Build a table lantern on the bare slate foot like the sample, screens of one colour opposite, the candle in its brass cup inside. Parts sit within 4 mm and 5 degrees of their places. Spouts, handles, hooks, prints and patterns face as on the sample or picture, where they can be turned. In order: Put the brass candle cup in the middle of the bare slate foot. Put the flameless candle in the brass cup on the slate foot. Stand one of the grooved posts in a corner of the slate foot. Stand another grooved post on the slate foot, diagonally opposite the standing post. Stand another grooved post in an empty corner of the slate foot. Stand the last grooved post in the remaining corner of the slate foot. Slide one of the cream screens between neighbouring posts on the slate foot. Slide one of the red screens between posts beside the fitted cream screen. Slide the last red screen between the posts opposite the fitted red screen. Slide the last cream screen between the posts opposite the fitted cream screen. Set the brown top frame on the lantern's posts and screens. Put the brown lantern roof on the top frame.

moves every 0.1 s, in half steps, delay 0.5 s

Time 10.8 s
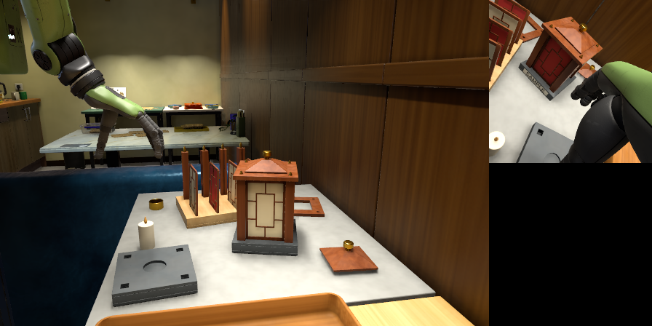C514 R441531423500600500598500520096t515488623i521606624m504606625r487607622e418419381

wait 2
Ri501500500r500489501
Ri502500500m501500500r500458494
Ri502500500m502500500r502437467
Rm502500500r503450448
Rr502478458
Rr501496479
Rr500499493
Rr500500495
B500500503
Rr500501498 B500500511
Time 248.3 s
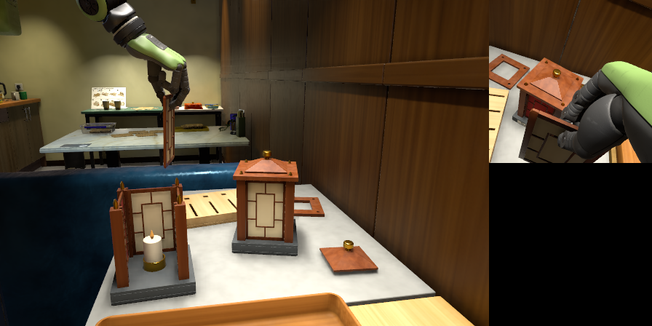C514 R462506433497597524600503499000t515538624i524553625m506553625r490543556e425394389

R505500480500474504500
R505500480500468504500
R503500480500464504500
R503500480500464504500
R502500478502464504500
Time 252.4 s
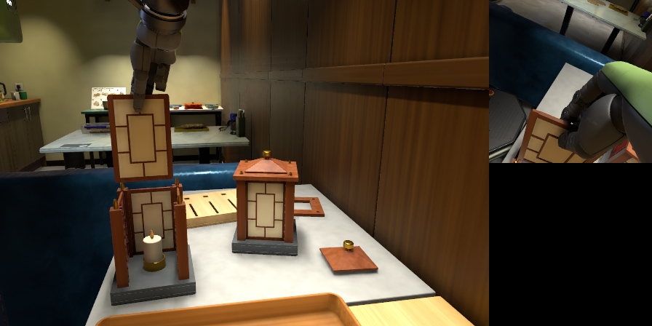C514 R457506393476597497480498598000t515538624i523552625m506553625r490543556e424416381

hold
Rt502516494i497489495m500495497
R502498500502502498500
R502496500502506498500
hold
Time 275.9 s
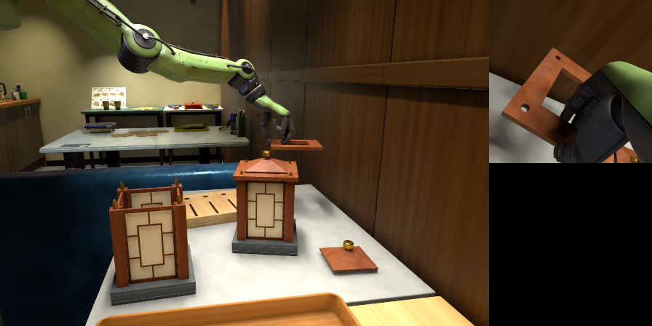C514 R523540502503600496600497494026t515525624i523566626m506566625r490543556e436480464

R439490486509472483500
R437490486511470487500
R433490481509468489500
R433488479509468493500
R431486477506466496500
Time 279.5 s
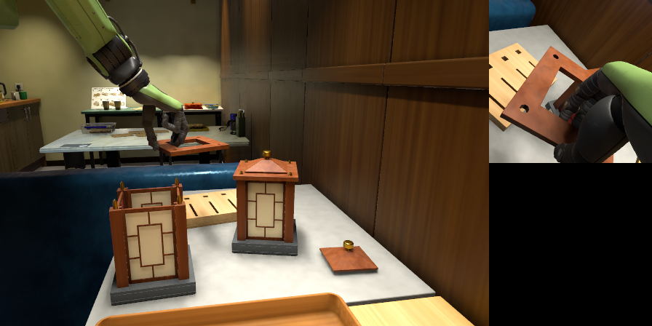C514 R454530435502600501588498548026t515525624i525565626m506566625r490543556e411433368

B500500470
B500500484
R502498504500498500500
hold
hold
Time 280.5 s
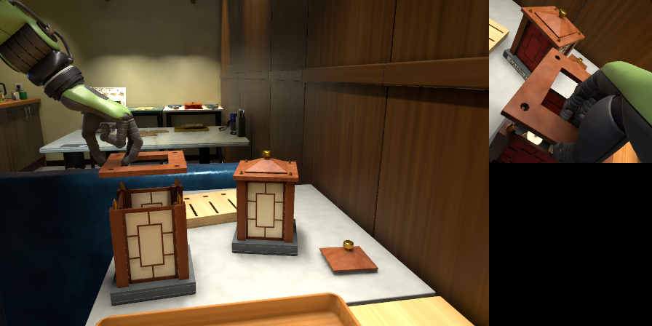C514 R441530403502600501597498523025t516525624i525566626m506566625r490543556e385432351

R500538502e498540500
R500544502e500544500
R502536500e504536500
R502520502e502522500
R500506502
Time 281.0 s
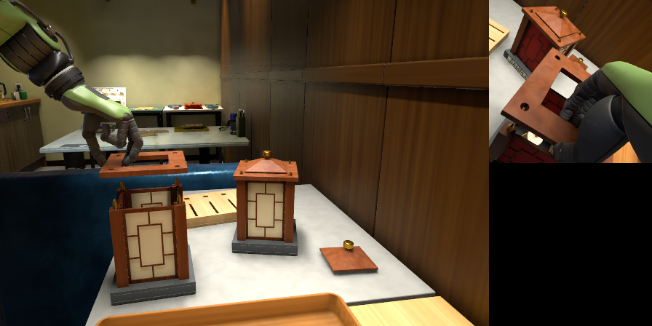C514 R441531403502600501597498523025t516525624i525566626m506566625r490543556e385435351

Rt501521494
hold
hold
hold
R502500498
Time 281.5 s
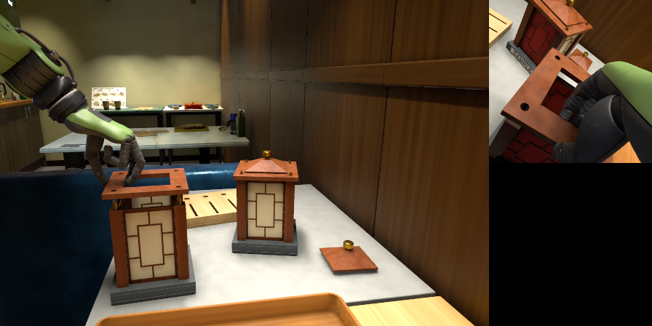C514 R441540403502600501597498523025t516525624i525566626m506566625r490543556e385442351

R502500498500502498500
hold
hold
hold
hold
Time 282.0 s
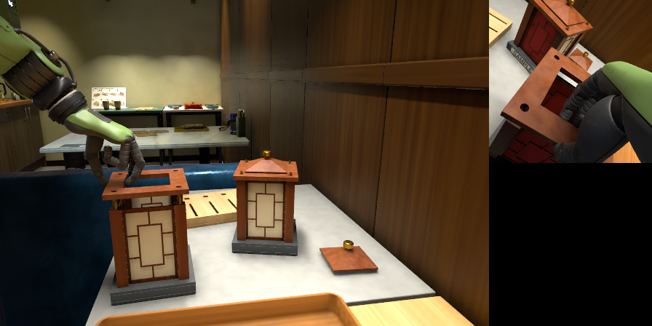C514 R441540403502600501597498523026t516525624i525566626m506566625r490543556e385442351

R500504500
R500510500e500512500
R500516500e502516500
R500512502e502514500
hold
hold
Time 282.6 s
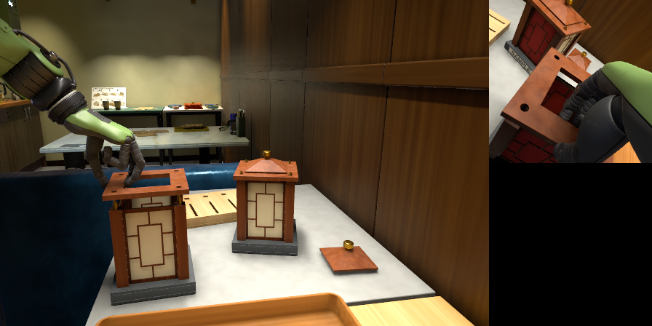C514 R442540403503600501597497522026t516525624i525566626m506566625r490543556e384444351

hold
R500504500e500506500
R500514500e500514500
R500520500e500522500
R500516500e500518500
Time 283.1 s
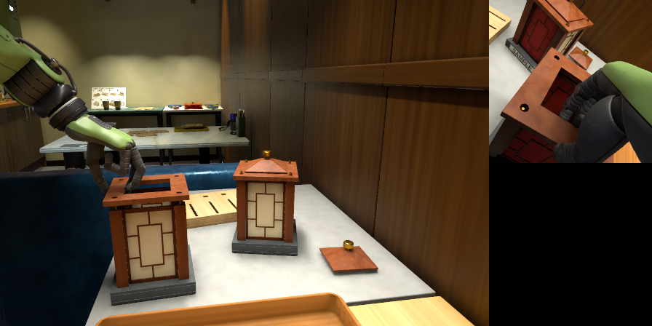C514 R442542403502600501597497522026t516525624i525566626m506566625r490543556e384446351

Re500508500
Rt503522494i498489496m499491497
hold
hold
Rt502512498i499494499m500496499
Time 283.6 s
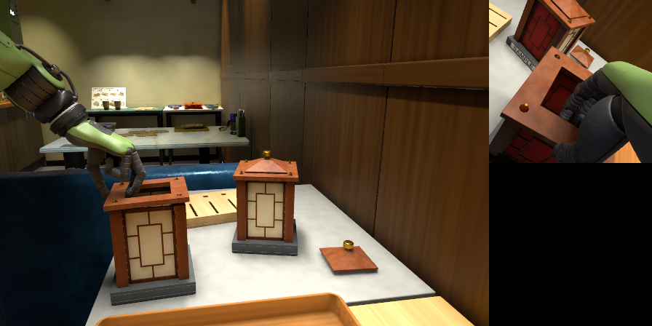C514 R442545403503600501597497522026t515525624i525565626m506565625r490543556e384449351

Rt500501500i500500501m501500500
Rt500499500i500502500m500501500
Rt500498500i500503500m500503500
Rt500497500i500504500m500504500
Rt500493500i500510500m500509500r500499502
Rt500491500i500512500m500512501r500499505
Rr500499505
Rt500497500i499505500m500505500r500499506
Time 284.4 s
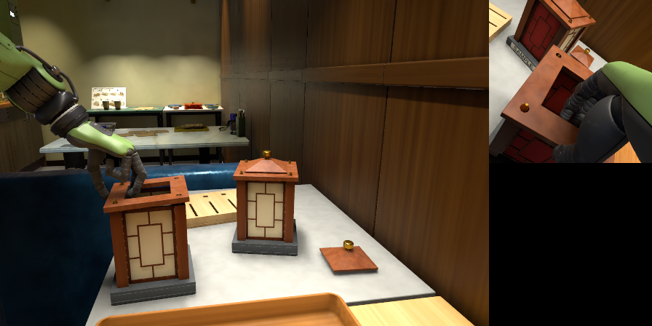C514 R442545403503600501597497523030t515522625i525567625m506567625r490543556e384449351

Rr500499505
Rr500499504
hold
hold
hold
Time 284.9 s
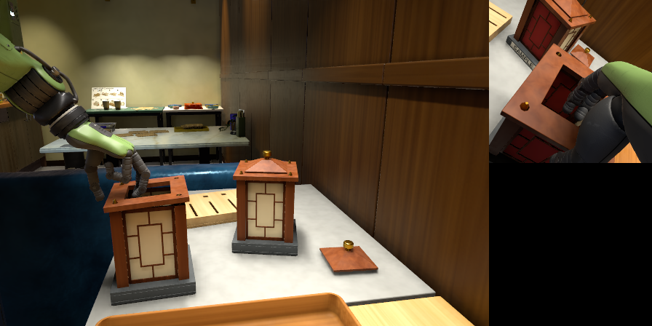C514 R441546403503600501597497522052t515513625i524580626m506580626r490541562e384449351

R500496500
R500484500e502482500
R500466500e504464500
R498452502e508450501
R498446500e510446503
R498448500e508448503
R498456498e496458500
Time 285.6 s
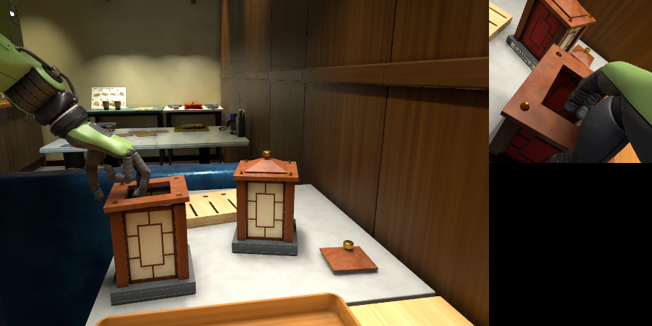C514 R442545403503600501597497522052t515513625i524581626m506580625r490540566e384448351

R498472498e488476497
hold
hold
hold
hold
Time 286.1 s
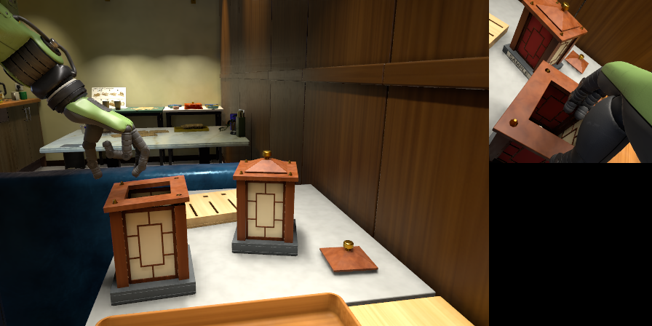C514 R442532403502600500597498522052t515513625i524581626m506580625r490540566e385435351

hold
hold
B500500504
B500500510
B500500517
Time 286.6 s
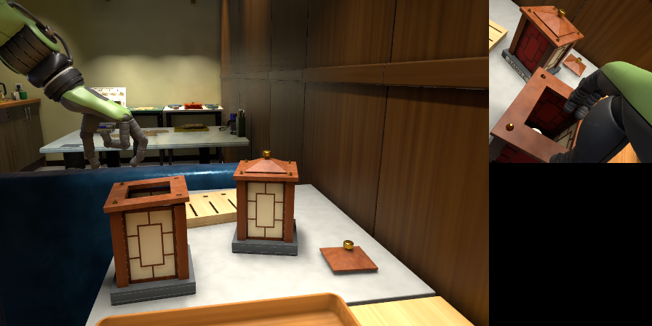C514 R442530403503600501597497522052t515513625i524581626m506580625r490540566e384434351

B500500523
B500500529
B500500534
B500500540
R500498502 B500500545
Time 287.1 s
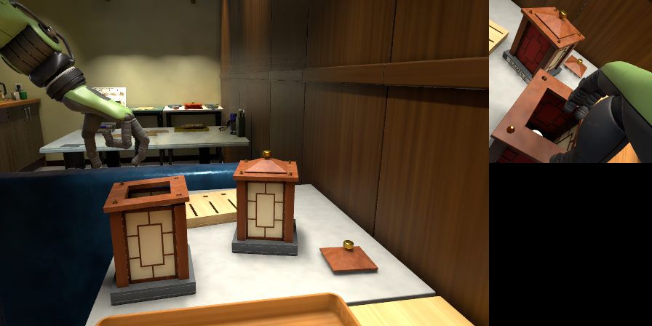C514 R443530405503600501597497524052t515513625i524581626m506580625r490540566e387434353

B500500550
B500500555
B500500560
B500500564
B500500568
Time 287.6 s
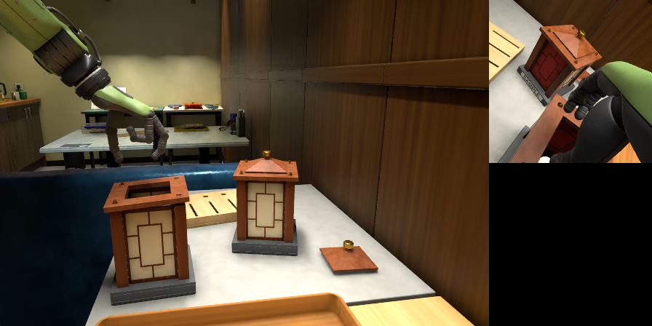C514 R449530419502600502593497536052t515513625i524581626m506580625r490540566e401434361

B500500571
B500500575
B500500578
B500500580
B500500582
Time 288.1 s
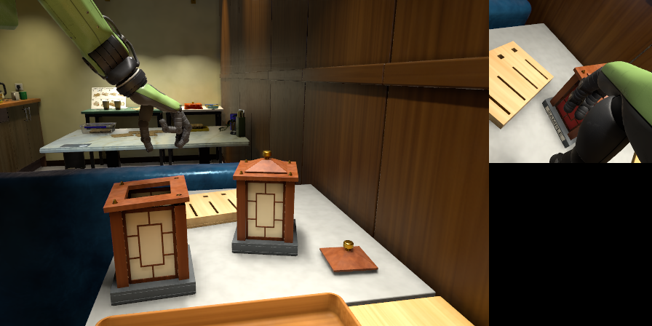C514 R457530447502600502583497555052t515513625i524581626m506580625r490540566e423434381

B500500584
B500500586
B500500587
B500500588
B500500588
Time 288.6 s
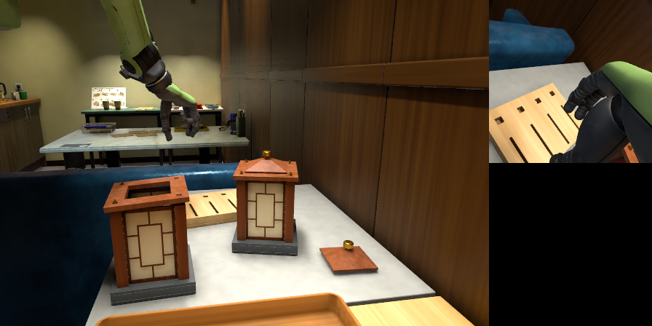C514 R457530484501600502564497577052t515513625i524581626m506580625r490540566e444434411

B500500587
B500500587
B500500585
B500500583
B500500581
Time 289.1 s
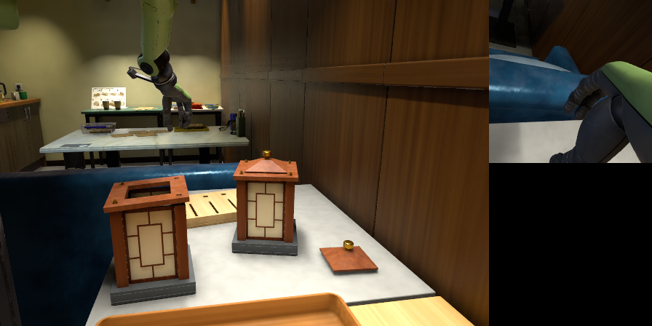C514 R445530523500600503537497593052t515513625i524581626m506580625r490540566e455434451

B500500579
B500500576
B500500572
B500500569
B500500566
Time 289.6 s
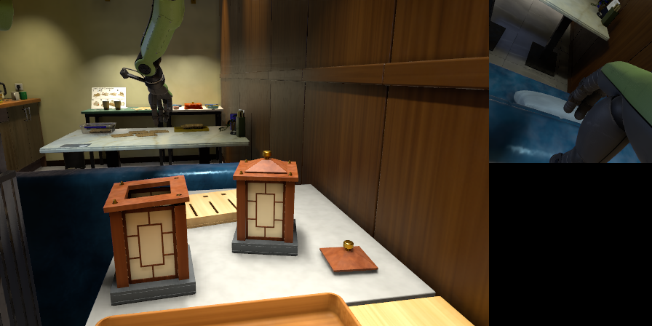C514 R421530557500600503506497600052t515513625i524581626m506580625r490540566e454434491

B500500560
B500500556
B500500551
B500500546
B500500541
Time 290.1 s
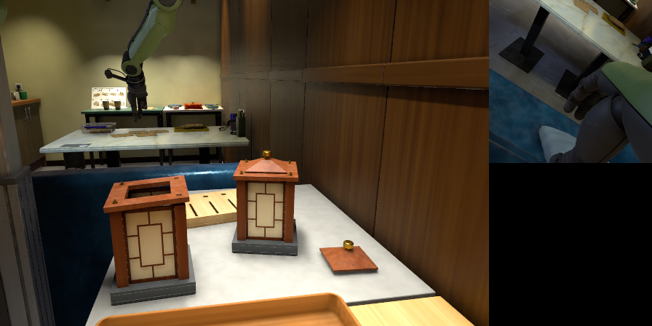C514 R393530578499600503479497598052t515513625i524581626m506580625r490540566e443434523

B500500535
B500500529
B500500524
B500500518
R502502498 B500500512
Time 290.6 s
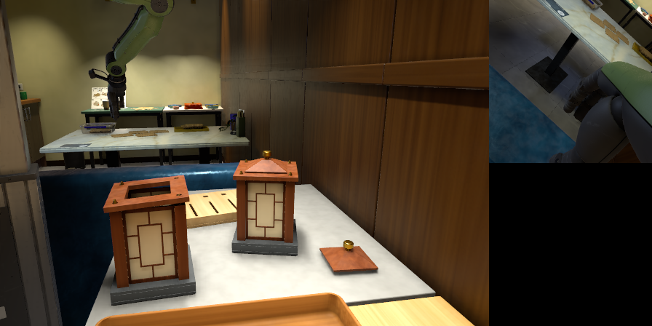C514 R370530589498600502460497592052t515513625i524581626m506580625r490540566e430434543

hold
R500500500 B494500501
R500498500 B482500500
B466500500
B453500500
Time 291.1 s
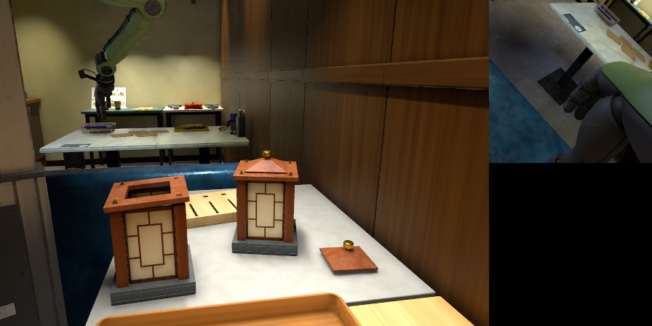C514 R359530592498600502452497588052t515513625i524581626m506580625r490540566e424434551

B445500500
B444500500
B448500500
B457500500
B470500500
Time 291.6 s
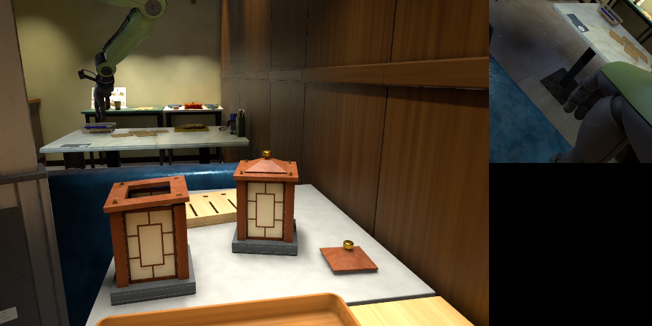C514 R363531585499600502451498587052t515513625i524581626m506580625r490540566e431434541

B487500500
B498500496
B501500489
B501500479
B500500470
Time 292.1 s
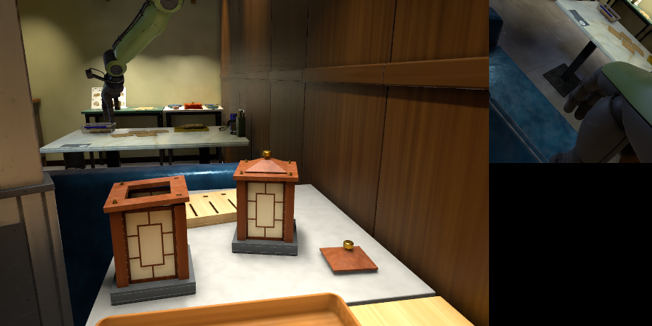C514 R380530562498600502451497587052t515513625i524581626m506580625r490540566e445434520

B500500461
R504500496 B500500454
B500500447
B500500441
B500500434
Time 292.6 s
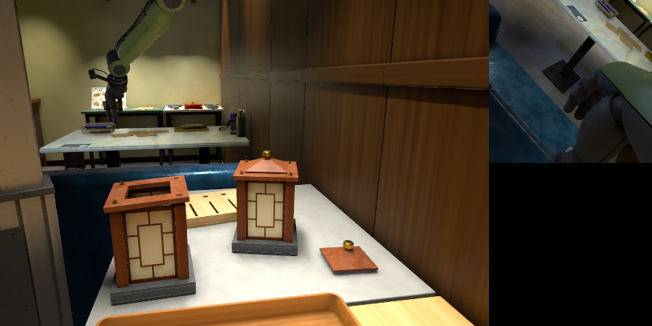C514 R385530560499600502455498589052t515513625i524581626m506580625r490540566e450434515

B500500429
B500500424
B500500421
B500500418
B500500417
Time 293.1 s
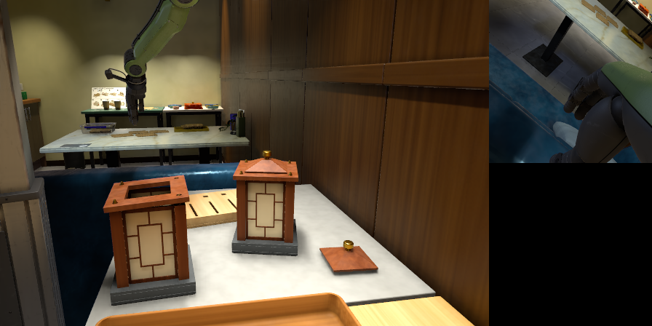C514 R408530551499600502472497596052t515513625i524581626m506580625r490540566e464434493

B500500416
R500500498 B500500418
B500500419
B500500420
B500500423
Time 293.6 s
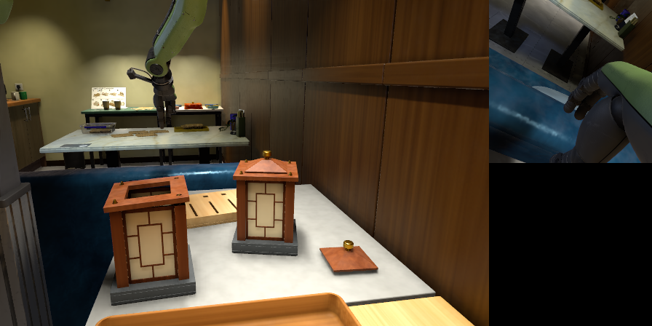C514 R439530530499600503501497600052t515513625i524581626m506580625r490540566e476434457

R498498500 B500500428
B500500433
B500500439
B500500446
B500500453
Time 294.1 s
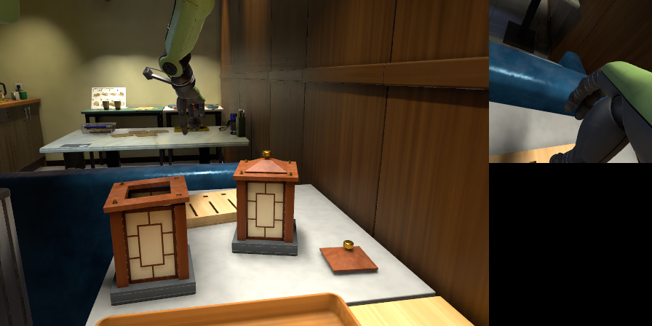C514 R464531499500600503531497595052t515513625i524581626m506580625r490540566e477434419

B500500460
R500498502 B500500468
B500500478
B500500487
hold
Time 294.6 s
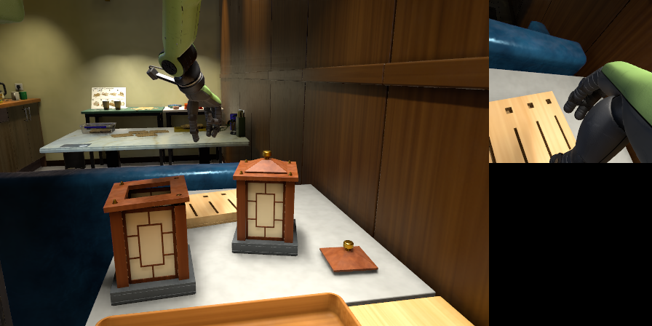C514 R475530471501600503552497585052t515513625i524581626m506580625r490540566e471434392

hold
hold
hold
hold
R510492501496502496500t500505500i500495500m500495500
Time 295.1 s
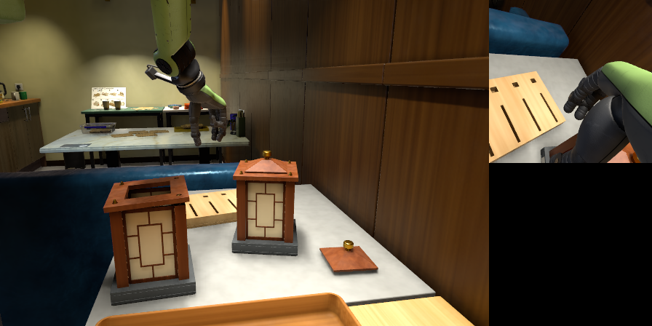C514 R478530460501600503560497580052t515513625i524581626m506580625r490540566e467434383

R524486504495504492500
R541484511495500490500t500505500i500495500m500495500
R559486514497494492500m500499500
R563494512500488498500t500509498i500495499m500496499r500500499
R560500508504484506500t500503500i500497500m500498500r500500501
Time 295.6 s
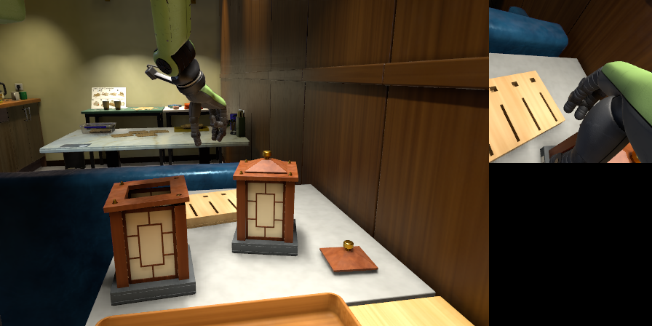C514 R479530460502600502560497580050t515514625i524580626m506579625r490540566e468433384

R554500504505482510500t500499500i501500500m500499500
R550496497507482513500i500502501r500500501
R547492493507482513500i500501500
R545486489507482513500
R545482483507484513500
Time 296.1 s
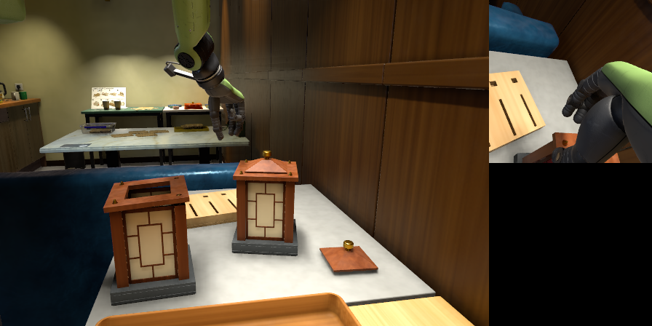C514 R493527463506600501554496584034t515523624i524572625m506573625r490540565e473425392

R544476477507486515500
R544470473507486515500
R546464467505486512500
R549458461505490510500
R553452454505494510500
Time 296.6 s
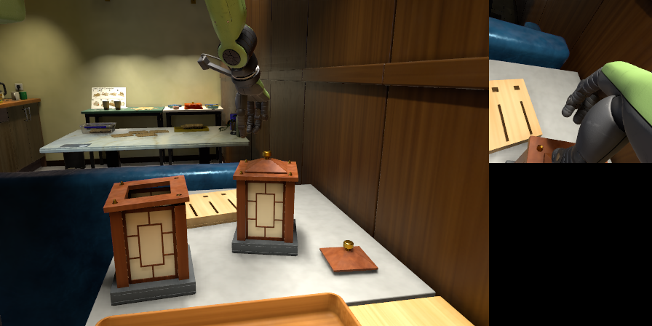C514 R506525461493600507540496592039t515520624i524573625m506573625r490540566e475423395

R562448448504500506500
R570448447500508502500
R576456451498518496500
R579462453495524490500
R580464451493526487500
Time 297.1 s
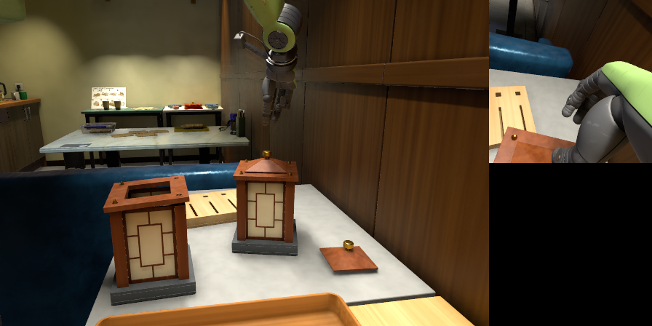C514 R518514451481598511531495595039t515520624i524573625m506573625r490540566e475421396

R578462449491528487500
R572460447491526489500
R566458444489524491500
R553464452488522493500
R541472463488518495500
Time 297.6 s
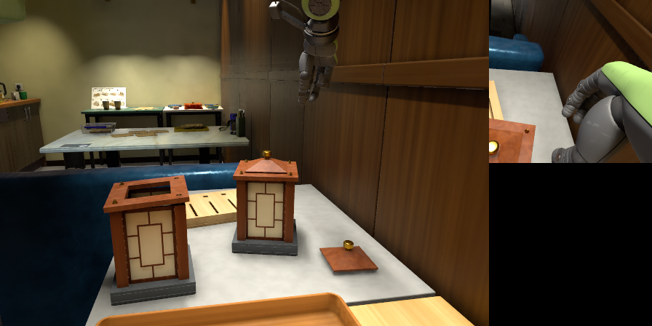C514 R539503437488599512546495589039t515520624i524573625m506573625r490540566e475420397

R528482474490512495500
R517490485494508498500
R509496493
R502500498498502500500
R500500500
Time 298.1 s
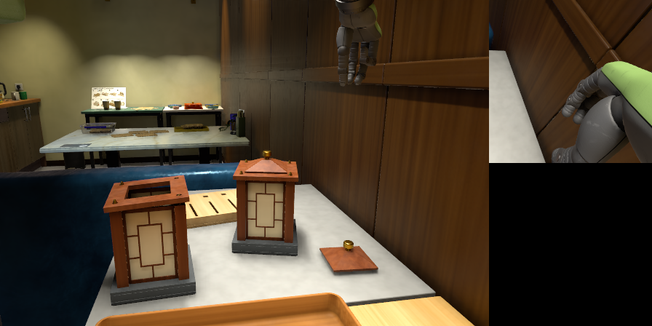C514 R555493424496600504563499577039t515520624i524573625m506573625r490540566e477419401

hold
hold
hold
hold
R498502498
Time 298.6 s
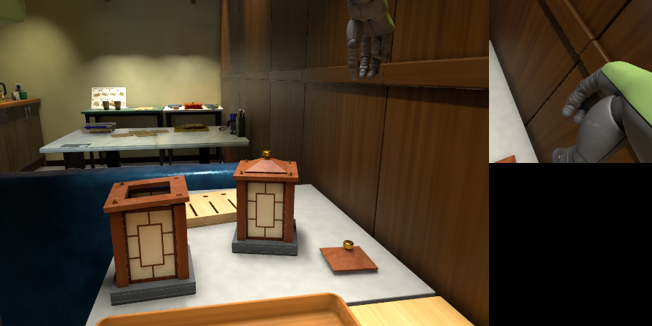C514 R558491422498600501566501575039t515520624i524573625m506573625r490540566e477418402

hold
hold
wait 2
R500506500e500506500
R500514500e500516500
R500524500e500524500
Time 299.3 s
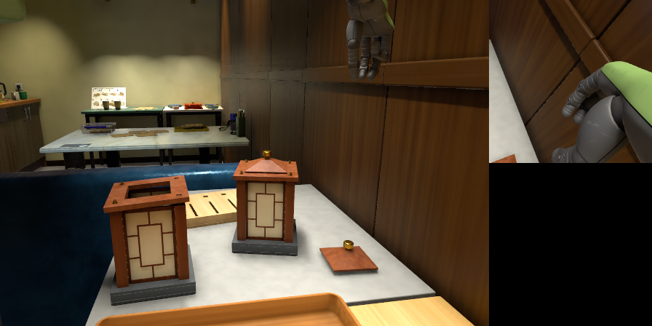C514 R557492421498600501566501575039t515520624i524573625m506573625r490540566e477418402

R500530500e500532500
R500538500e500538500
R500544500e500542500
R500550502e500546498
R500554500e498546498
R500552500e498546498
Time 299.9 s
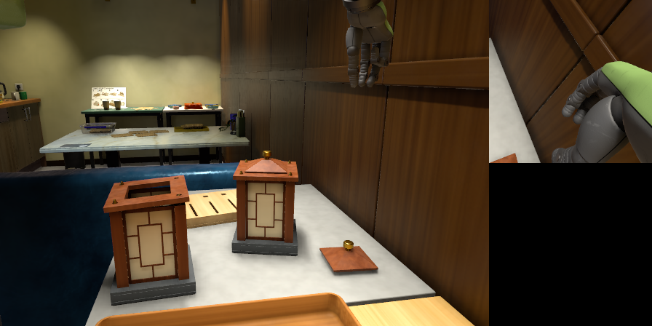C514 R557497421498600501566501575039t515520624i524573625m506573625r490540566e477423402

R502546500e500546498
R502546500e500544500
R502544500e500544500
R500548500e500546498
R502548500e500546498
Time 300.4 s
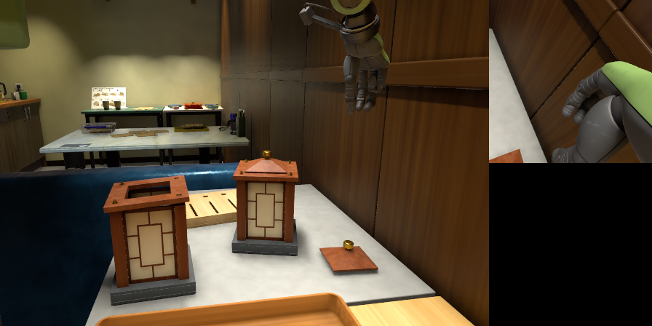C514 R557510421498600501567501575039t515520624i524573625m506573625r490540566e477436401

R502546500e500544500
R502544502e500544500
R502544502e500544500
R500544500e500544500
R500544500e500544498
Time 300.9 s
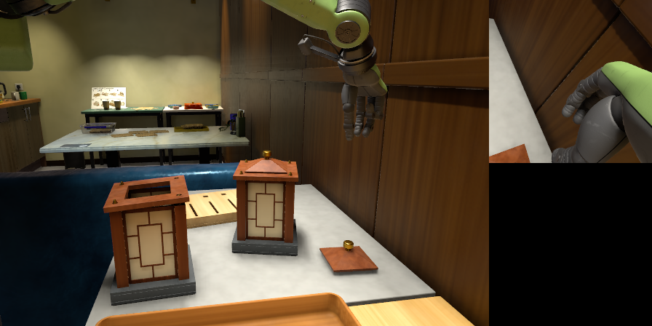C514 R557523421498600501567501575039t515520624i524573625m506573625r490540566e477448401

R502546500e500546498
R502546500e500546498
R500546500e500546498
R500548500e500546498
R502546500e500544498
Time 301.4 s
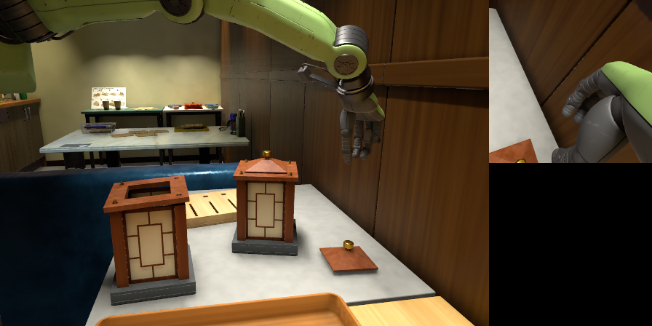C514 R557535421498600501566501575039t515520624i524573625m506573625r490540566e477461402

R502548500e500546498
R502548500e500546498
R500546500e500546498
R500546500e500544498
R502546500e500544500
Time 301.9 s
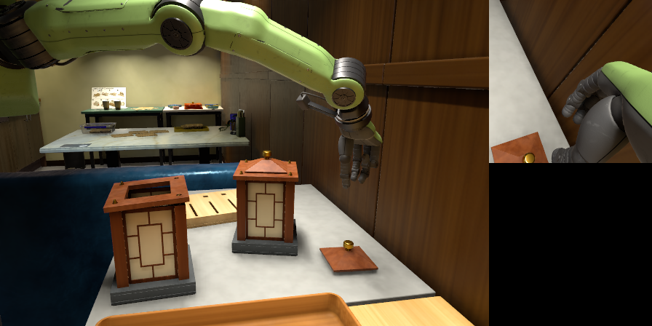C514 R557548421498600501567501575039t515520624i524573625m506573625r490540566e477473402

R502546500e500546500
R502544500e500544500
R502540500e500544500
R500534500e500542502
R500526500e500532502
